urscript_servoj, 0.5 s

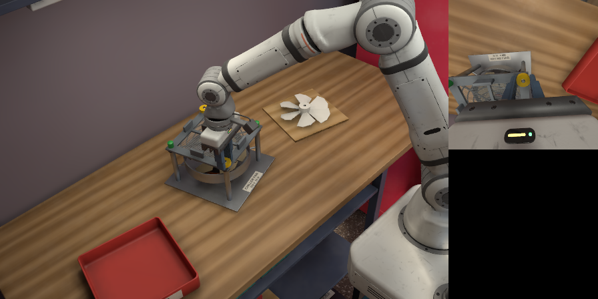R joints -32 22 102 0 56 -167, 493 272 151, 0 0 -100, -33 94 0, 27. Torso joints 481. Camera -188 773 941, 60 -44 -66, -66 -75 -9
servoj([-0.5620, 0.3772, 1.7861, -0.0015, 0.9768, -2.9126])
rq_move(193)
set_torso([0.481])

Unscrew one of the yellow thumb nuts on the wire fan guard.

servoj([-0.5630, 0.3779, 1.7861, -0.0006, 0.9758, -2.8914])
rq_move(167)
